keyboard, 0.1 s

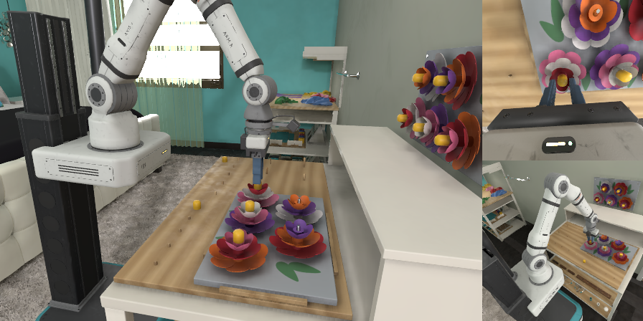R 46 287 724, 0 100 0, -19 0 -98, 25. Base. Camera 1148, 0 32 95, 100 -1 0

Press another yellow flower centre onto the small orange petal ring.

> a19 r3 s1
